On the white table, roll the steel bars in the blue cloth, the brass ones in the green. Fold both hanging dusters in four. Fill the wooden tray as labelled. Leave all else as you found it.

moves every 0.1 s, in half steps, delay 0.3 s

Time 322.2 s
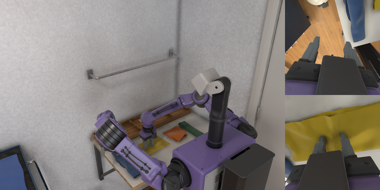C527 R500751555500600500582500557039e575660545 L449717500501600500600500508064e466629425

hold
R500506500500500500497
hold
R500506500500500500497
hold
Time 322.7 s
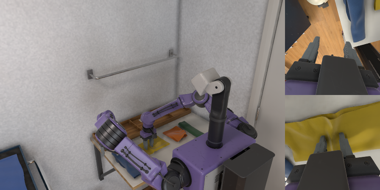C527 R500751555500600500582500557031e575659545 L449717500500600500600500508064e466629425

R500506500498500499497
hold
R501506498498500499497
hold
R503506500500500500497
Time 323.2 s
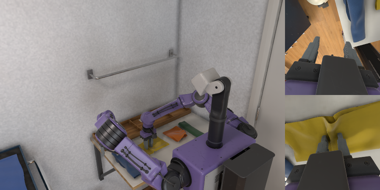C527 R500751555500600500582500557026e575660544 L449717500500600500600500508064e466629425

hold
R502506501500500500497
hold
R500506500500500500497
hold
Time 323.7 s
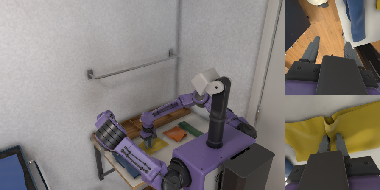C527 R500751555500600500582500557019e575659545 L449717500501600500600500508064e466629425

R500506500500500500497
hold
R501506498498500499497
hold
R501506498498500499497
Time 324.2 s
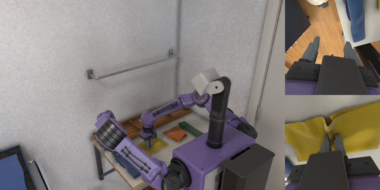C527 R500751555500600500582500557014e575659544 L449717500500600500600500508064e466629425

hold
hold
R500506500500498500500
hold
hold
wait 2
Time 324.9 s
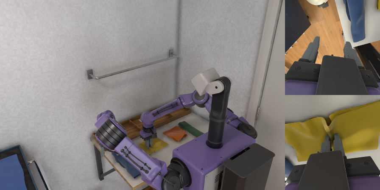C527 R500751555500600500582500557011e575659545 L449717500500600500600500508064e466629425

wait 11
R500506497500500500494
R500506497500500500494
R501506498
hold
hold
R501504498498500499490
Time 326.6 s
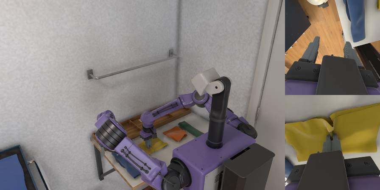C527 R500751555500600500582500558004e575659544 L449717500501600500600500508064e466629425

hold
hold
hold
hold
hold
R500492500
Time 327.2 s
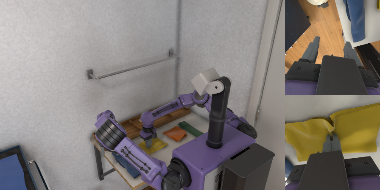C527 R500751555500600500582500557003e575659544 L449717500501600500600500508064e466629425

R500480497
R498470499500500500500
R498464499
R498462499
R498464499e508486499
R498474499e506492502
hold
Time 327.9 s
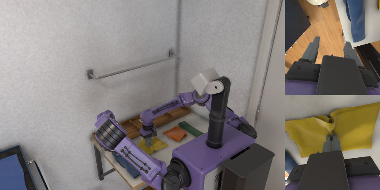C527 R500745554500600500582500557003e576656544 L449717500501600500600499508064e466629425

hold
hold
hold
R498480499
R495460496
R491440493
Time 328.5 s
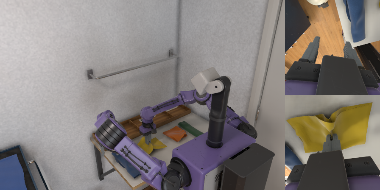C527 R499742554500600500582500557003e576655544 L449717500501600500600499508064e466629425

R486434489
R478430483
R472430478
R461430472e478488473
R453436466e469496468
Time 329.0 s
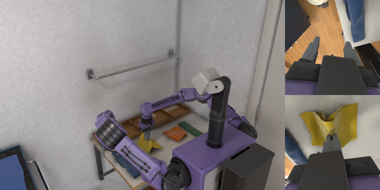C527 R497732553500600500582500557003e576651541 L449717500501600500600499508064e466629425

R447450461e460506466
R447464461
R448478462
R455488467
R469494478
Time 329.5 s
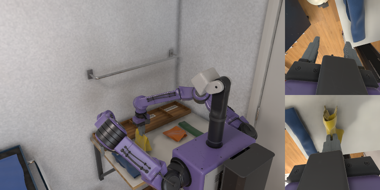C527 R487719545500600499582500557003e570650535 L449717500500600500600500508064e466629425

hold
hold
hold
R500500500
hold
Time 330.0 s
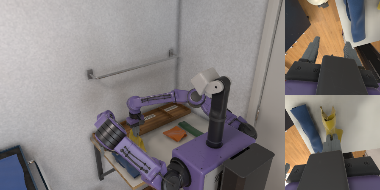C527 R482718542500600500582500557003e564652530 L449717500501600500600499508064e466629425

hold
hold
hold
hold
hold
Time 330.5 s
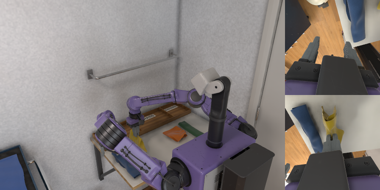C527 R482718542500600500582500557003e564652530 L449717500501600500600499508064e466629425

hold
hold
hold
hold
hold
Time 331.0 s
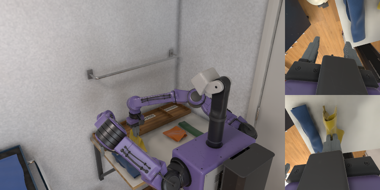C527 R482718542500600500582500557003e564652530 L449717500501600500600499508064e466629425

hold
hold
hold
hold
hold
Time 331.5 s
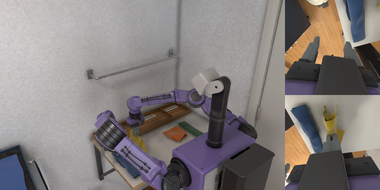C527 R482718542500600500582500557003e564652530 L449717500501600500600499508064e466629425

hold
hold
hold
hold
hold
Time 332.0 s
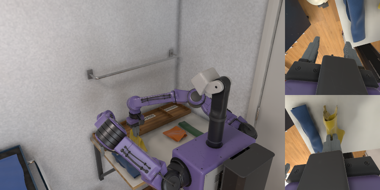C527 R482718542500600500582500557003e564652530 L449717500501600500600499508064e466629425

R505506504495500509500
R509514507488500519500
R514520511482500526500
R519522512479500530500
R523522516481500528500
R528524517484500523500e567510557
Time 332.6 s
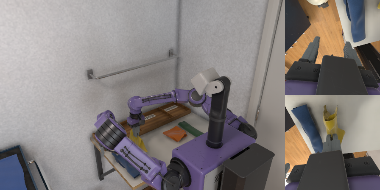C527 R482719542494600496582507557003e569651535 L448717500501600500600499508064e466629425

R532524520486500517500
R537522524489500514500
R542518531
R548516533
R547516531
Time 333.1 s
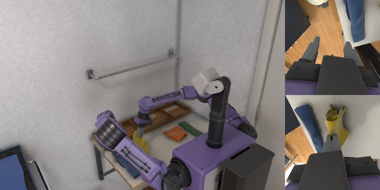C527 R488724546477596484579528555003e582652546 L449717500501600500600499508064e466629425

R545516530
R539518528
R534518524
R530518521
R525516517
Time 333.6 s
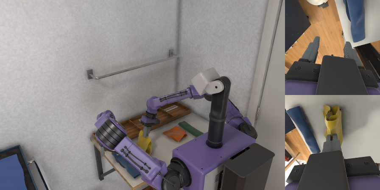C527 R497728552474595482578531554003e591652551 L449717500501600500600499508064e466629425

R517512511
hold
R504502501
hold
hold
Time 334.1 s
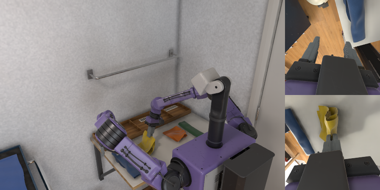C527 R502731556475595482578531554003e595653552 L449717500501600500600499508064e466629425

hold
R509510507e511512509
R519520515
R530530521
R534532524
R537536527
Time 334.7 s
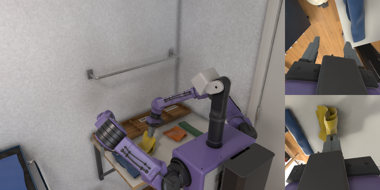C527 R504733557475595482578531554003e596654553 L449717500501600500600499508064e466629425

R540538526
R542544528
R543544529
R542542531
R541536529
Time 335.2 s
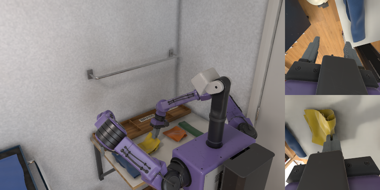C527 R512741563475595482578531554003e602657556 L449717500501600500600499508064e466629425

R536530526
R530524521e524516509
R520516513e518514506
hold
hold
